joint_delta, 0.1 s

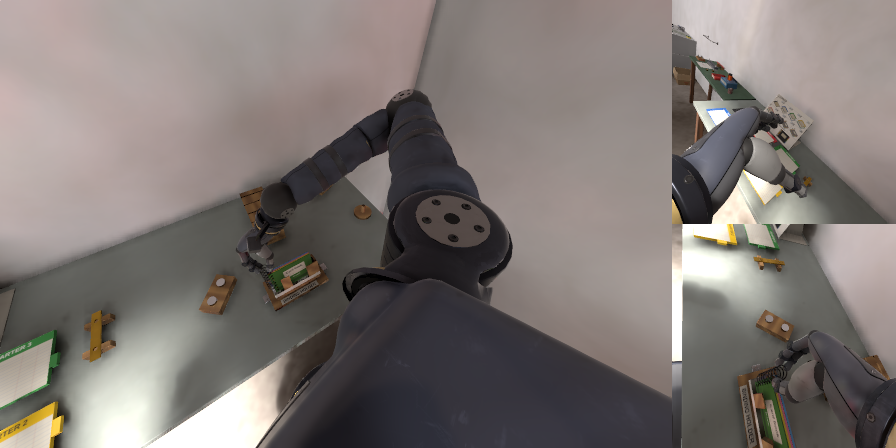R joints 86 67 -112 128 59 -45 51, 400 -191 959, -24 11 -96, 89 42 -18, 17, tips 15 30 124, 24 62 126, 6 63 125, -10 41 57, -21 41 52. L joints 2 38 69 141 79 -92 66, 360 400 1289, 66 -62 -43, -73 -66 -17, 96, tips 15 12 123, 21 -106 124, 4 -106 125, -13 -107 122, -28 -104 102. Torso joints 785. Base. Head -57 52. Camera 91 -63 1490, 34 -52 -78, -84 -54 0

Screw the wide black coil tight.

R469455538536391330797485t501510497i498493498m500495499r499501499l500500500 L500500500500500500501500 B500500500 E501500
